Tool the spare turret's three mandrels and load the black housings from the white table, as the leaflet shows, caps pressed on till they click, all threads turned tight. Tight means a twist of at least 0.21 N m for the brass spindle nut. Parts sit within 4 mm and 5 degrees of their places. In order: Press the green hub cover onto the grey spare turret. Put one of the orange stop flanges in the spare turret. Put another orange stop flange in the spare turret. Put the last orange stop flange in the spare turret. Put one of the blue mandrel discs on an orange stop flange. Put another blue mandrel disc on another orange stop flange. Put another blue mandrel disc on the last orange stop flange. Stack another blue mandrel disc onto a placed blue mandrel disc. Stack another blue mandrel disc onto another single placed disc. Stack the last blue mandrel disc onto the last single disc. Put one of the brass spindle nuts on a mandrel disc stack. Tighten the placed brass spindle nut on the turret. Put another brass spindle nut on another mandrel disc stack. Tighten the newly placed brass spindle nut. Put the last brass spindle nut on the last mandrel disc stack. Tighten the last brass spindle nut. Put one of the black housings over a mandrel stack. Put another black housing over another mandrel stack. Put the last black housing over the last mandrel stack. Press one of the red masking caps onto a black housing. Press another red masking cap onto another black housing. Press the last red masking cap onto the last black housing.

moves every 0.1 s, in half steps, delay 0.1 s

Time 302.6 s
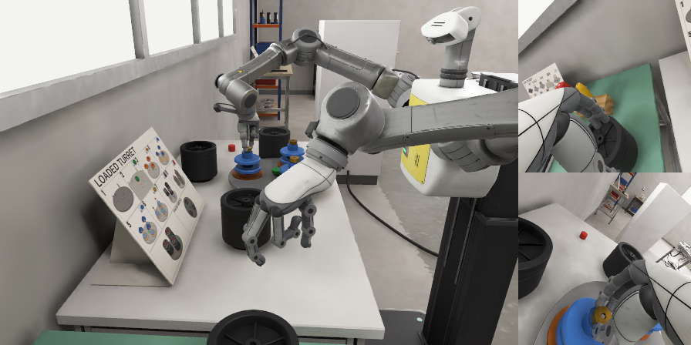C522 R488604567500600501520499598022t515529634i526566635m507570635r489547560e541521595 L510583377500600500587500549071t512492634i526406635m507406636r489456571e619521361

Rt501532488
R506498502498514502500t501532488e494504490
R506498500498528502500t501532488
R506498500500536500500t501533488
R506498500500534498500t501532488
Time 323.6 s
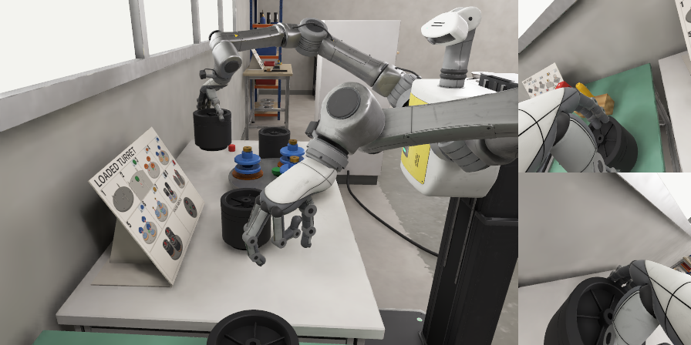C522 R460575575498600502440497580104t507479628i525623629m506623630r488622626e551508603 L510583377500600500587500549071t512492634i526406635m507406636r489456571e619521361

R592466468498462498500t500536508r503492502
R592468468498464496500t500536508
R588472470498466496500t500536508
R579484472500468498500t500536508i496479506
R561500479500474498500t500537508
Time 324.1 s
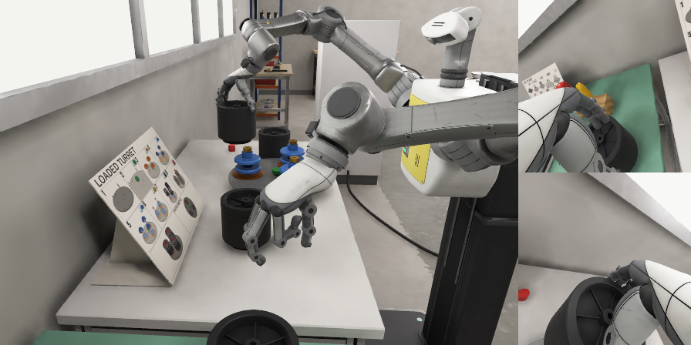C522 R483568566498600501418497557104t507479628i525623629m506623630r489622626e565501616 L510583377500600500587500549071t512492634i526406635m507406636r489456571e618521361

R535516488t500537508
R514524497498496498500t500537508
R504516500498498498500t500536508
Rt500537508
Rt500537508
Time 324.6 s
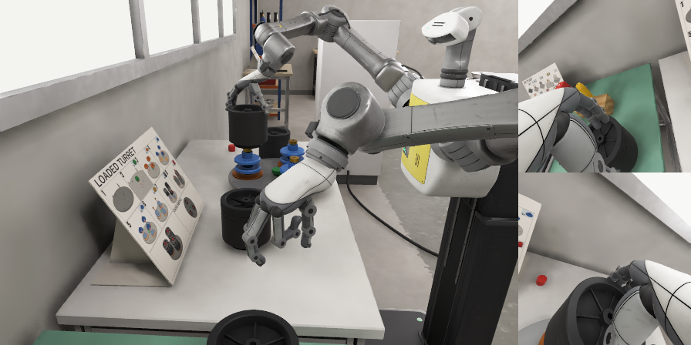C522 R489571564498600501413498549104t507479628i525623629m507623630r489622626e566502618 L510583377500600500587500549071t512492634i526406635m507406636r489456571e618522361

Rt500537508
Rt500537508
R502500502t500537508
R498518502t500537508e490502492
R494536502t500537508
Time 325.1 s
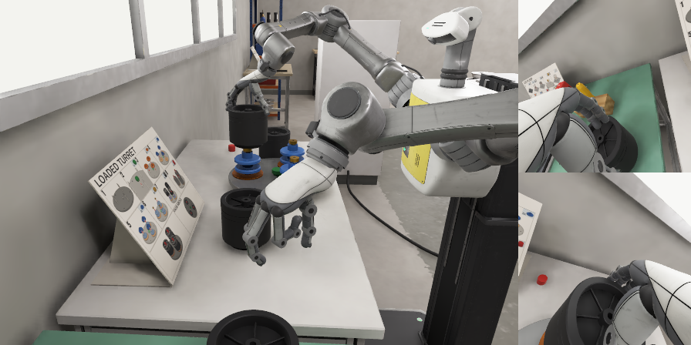C522 R489572564498600501413498549104t507479628i525623629m506623630r489622626e565502618 L510583377500600500587500549071t512492634i526406635m507406636r489456571e618521361

R496548502t500537508
R500552502500500500500t500537508
R502554504t500537508
R504554502t500537508i495479506
R504556502t500537508r504491503
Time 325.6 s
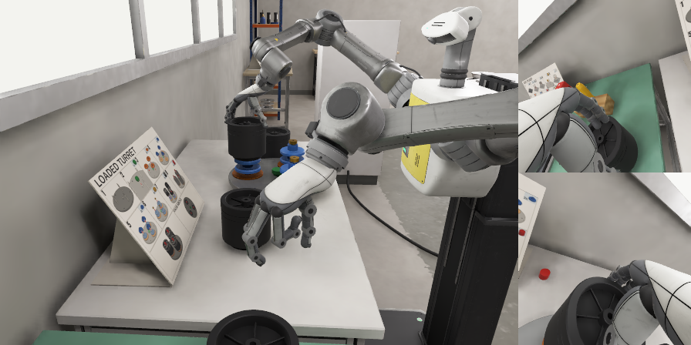C522 R488585564499600501413498549104t507479628i525623629m506624630r489622626e561507617 L510583377500600500587500549071t512492634i526406635m507406636r489456571e618521361

R502558502t500537508
R502548502t500537508
R504536502t500537508r503490503
R504518502t500537508
Rt500537508
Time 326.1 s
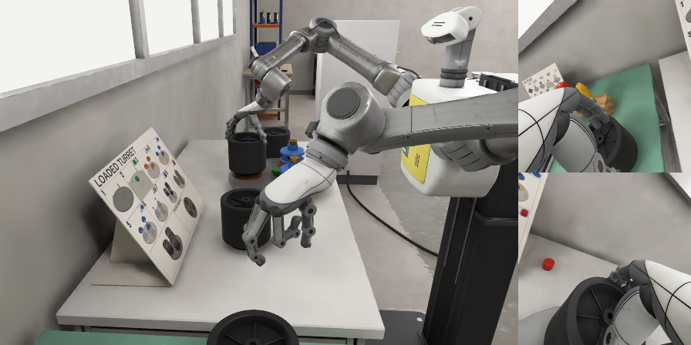C522 R488598564499600501413498549104t507479628i525623629m507623630r489622626e557512617 L510583377500600500587500549071t512492634i526406635m507406636r489456571e618521361

Rt500537508e496498492
Rt500537508
Rt500537508
R502500502t500530508i496484505m500491502r503492502
R502498502t500511504i498494502m500497501r501497501
R502494502t500499500i500501500m500501500r500501500
R502492502
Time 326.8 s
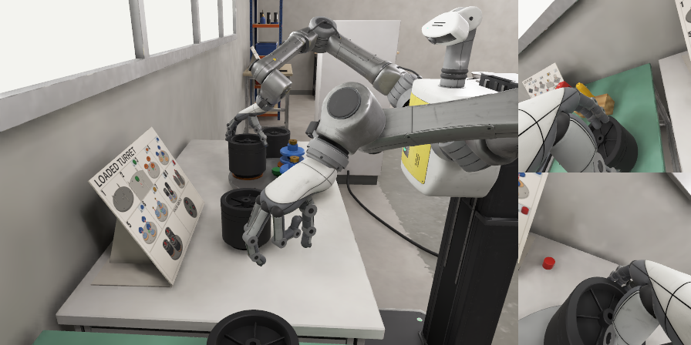C522 R488598564499600501413498549104t507478627i525624628m506624630r488623626e557511616 L510583377500600500587500549071t512492634i526406635m507406636r489456571e618521361

R502488500t500499500i500500499m500501499r500501499
R504486500i500500499m500501498
R504482502t500497499i500503498m500503497r501503497
R502468498t500494494i500508494m500507494r501507494
R498452492500498500500t499490491i499510491m500510491r500509492
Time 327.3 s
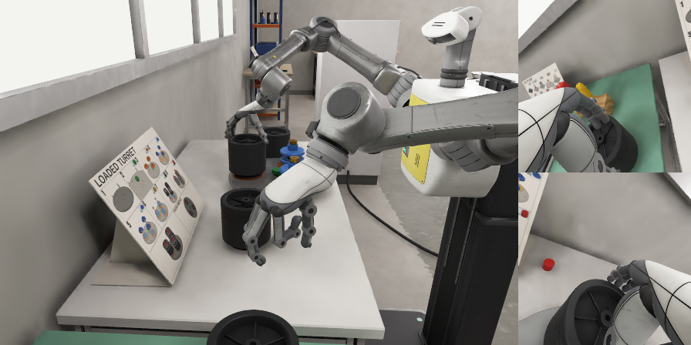C522 R488595564499600501413498549104t507474626i526627627m506627627r489626624e558510616 L510583377500600500587500549071t512492634i526406635m507406636r489456571e618521361

R492454464500490500500t499488490i499510491m500509491r500511490
R485464431500484500500t499489491i500506495
R478474411500480498500t500494494m500502498
R477480405500478498500e465496436
R478484407498478500500
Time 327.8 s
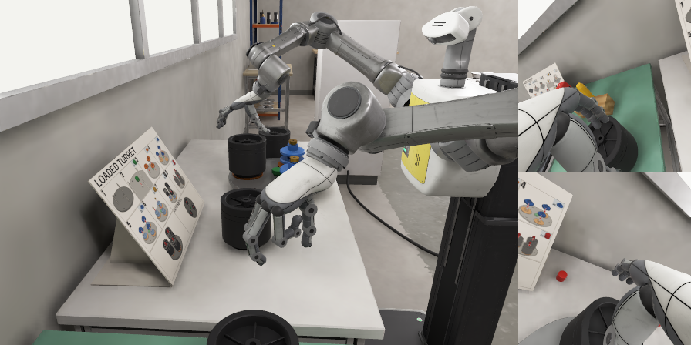C522 R484586548500600501408499539104t506464617i525637617m506637617r489638613e553507606 L510583377500600500587500549071t512492634i526406635m507406636r489456571e618522361

R480482413498480500500
R485486431498484500500
R490492453498488502500
R495496476498494502500
hold
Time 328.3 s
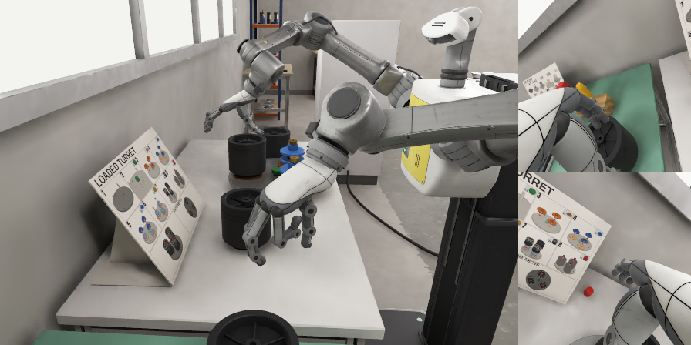C522 R479583530500600501403500525104t506464617i525638617m506638617r489638613e548508596 L510583377500600500587500549071t512492634i526406635m507406636r489456571e618522361

hold
hold
hold
hold
B495505500
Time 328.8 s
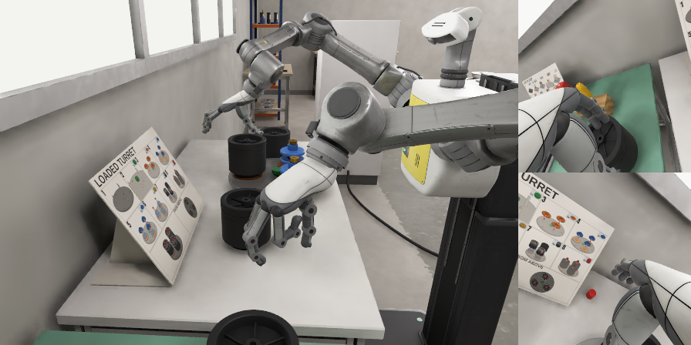C522 R479583529500600500403500524104t506464617i525638617m506638617r489638613e548508596 L510583377500600500587500549071t512492634i526406635m507406636r489456571e618522361

B484515500
B473527501
B465535501
B462538501
B462536501
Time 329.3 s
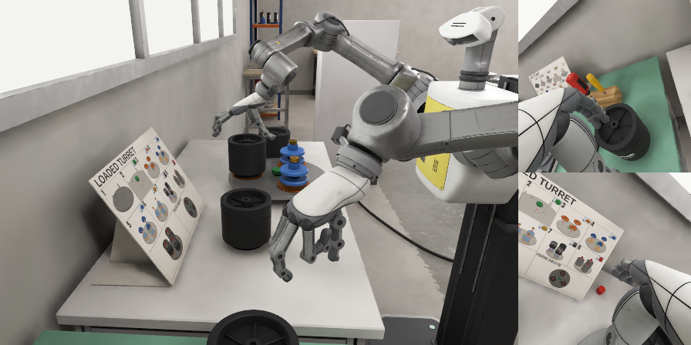C522 R493582514500600500403499524104t506464617i525638617m506638617r489638613e561508581 L525583361500600500587500549071t512492634i526406635m507406636r489456571e633521347

B469530502
B478521501
hold
hold
hold
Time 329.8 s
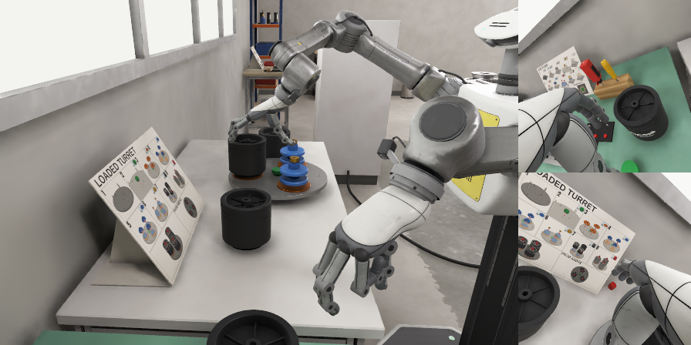C522 R501583504500600500403500524104t506464617i525638617m506638617r489638613e569508571 L533583352500600500587500550071t512492634i526406635m507406636r489456571e640522337

R502498502
hold
hold
hold
hold
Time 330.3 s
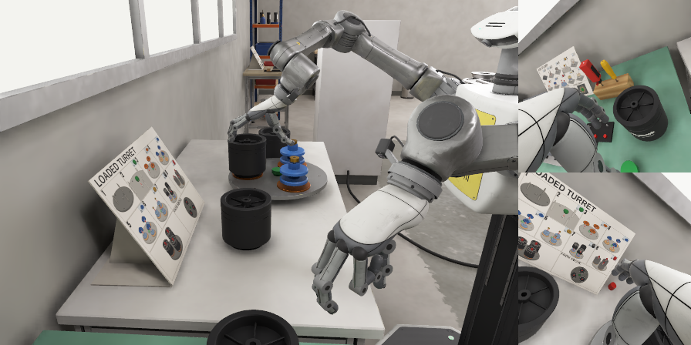C522 R501582504500600500403500524104t506464617i525638617m506638617r489638613e569508571 L533583352500600500587500550071t512492634i526406635m507406636r489456571e641521337

hold
hold
hold
R499506482500496500500t500497498i500503496m500504497r500503497
R492518460500490500500t500497497i500505494m500505495r500505495
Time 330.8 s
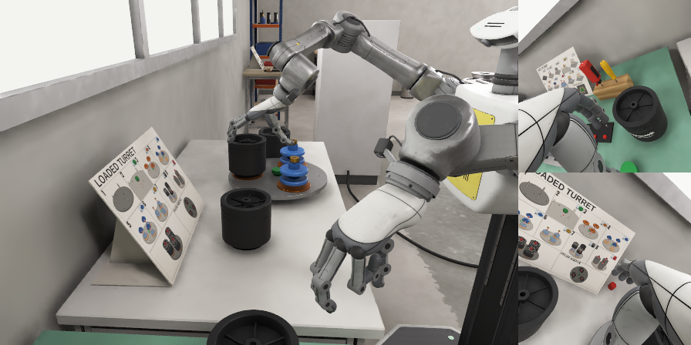C522 R501583503500600500403500523104t506463617i525638616m506638616r489639612e569508570 L533583352500600500587500550071t512492634i526406635m507406636r489456571e641521337

R485530439500486500500t500497498i500504496
R482534427500484500500r500502498
R482538421500482502500
R484536419498482502500
R486536423498482502500
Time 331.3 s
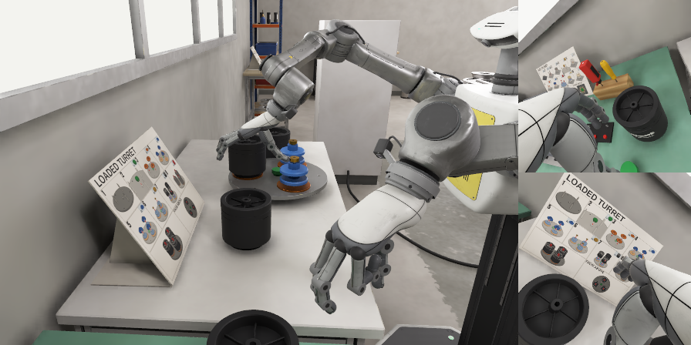C522 R495592484500600501400500509104t506461615i525642612m506642612r489643608e561516556 L533583352500600500587500550071t512492634i526406635m507406636r489456571e641522337

R485534427498482502500
R487526443498486502500
R492516462498492502500
R497506484498496502500
hold
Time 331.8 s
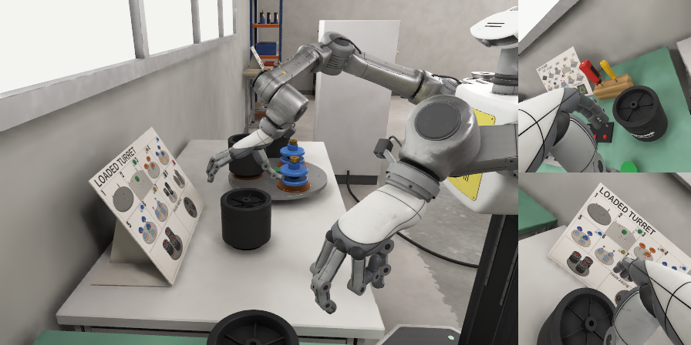C522 R492599471500600500400500498104t506461615i525642612m506642612r489643608e557523546 L533583352500600500587500550071t512492634i526406635m507406636r489456571e641521337

hold
hold
R504510500500492502500i500498502m500499502r500498502
R506524500500484502500t500503502i500494505m500495505r500495505
R508540502500480502500t501507504i500491508m500492508r500492508
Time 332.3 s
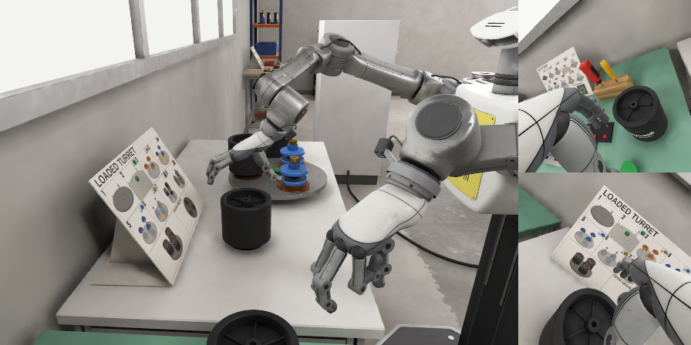C522 R492601471499600500400499493104t506461615i525640614m506641614r489641610e556524548 L533583352500600500587500550071t512492634i526406635m507406636r489456571e641522337

R506548502500484502500t501508508i500490509m500490509r500490509
R504548502500490502500t501511509i500490509m500489509r500489509
R504538500t501512507i500489508m500489508r500489509
R504522502t501512505i500489508m500489508r500489508
Rt501506503i500493505m500489507r500489507
